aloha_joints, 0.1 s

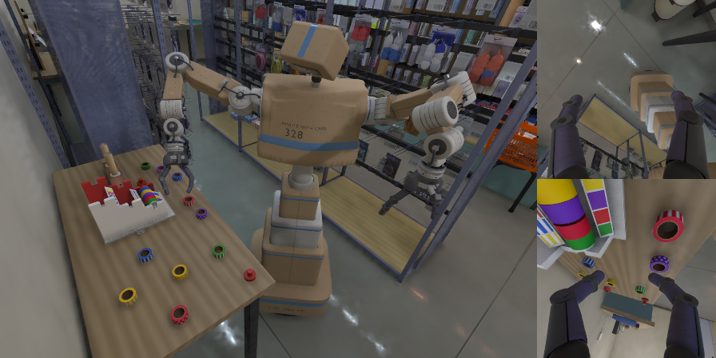R joints 46 119 -74 131 -22 -1 -27, 296 -486 106, 57 14 -81, -58 77 -27, 65, tips 0 -41 147, 0 41 147. L joints 130 21 -126 76 -81 39 -133, 453 280 235, 0 0 -100, 0 -100 0, 126, tips 0 75 146, 0 -74 147. Torso joints 497. Base. Camera 1060 -108 772, -80 -4 -60, -8 100 5
[2.267, 0.370, -2.191, 1.328, -1.413, 0.681, -2.328, 1.00, 0.000, 0.075, 0.146, 0.000, -0.074, 0.147, 0.799, 2.073, -1.288, 2.292, -0.377, -0.024, -0.467, 0.51, 0.000, -0.041, 0.147, 0.000, 0.041, 0.147, 0.497, 0.000, 0.000, 0.000]

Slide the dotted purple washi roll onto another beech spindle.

[2.267, 0.370, -2.191, 1.328, -1.413, 0.681, -2.328, 1.00, 0.000, 0.075, 0.146, 0.000, -0.074, 0.147, 0.780, 2.060, -1.255, 2.309, -0.402, -0.049, -0.615, 0.51, 0.000, -0.041, 0.147, 0.000, 0.041, 0.146, 0.497, 0.000, 0.000, 0.000]
